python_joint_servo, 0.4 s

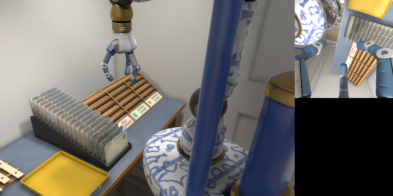R joints -22 -12 9 117 1 75 22, 303 152 378, 0 -1 -100, 99 15 0, 69, tips 0 -49 147, 34 19 147, -34 19 147. Torso joints 580. Base. Camera -349 542 704, 70 -53 -47, -59 -81 3
arm.servo_j([-0.379, -0.214, 0.160, 2.038, 0.021, 1.317, 0.377])
arm.gripper.move(0.069)
arm.move_thumb(0.000, -0.049, 0.147)
arm.move_index(0.034, 0.019, 0.147)
arm.move_middle(-0.034, 0.019, 0.147)
torso.move(0.580)
base.move(0.000, 0.000, 0.000)

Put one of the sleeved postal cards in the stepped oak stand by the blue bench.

arm.servo_j([-0.403, -0.179, 0.344, 2.001, 0.063, 1.306, 0.968])
arm.gripper.move(0.032)
arm.move_thumb(0.000, -0.029, 0.147)
arm.move_index(0.017, 0.010, 0.147)
arm.move_middle(-0.016, 0.010, 0.147)
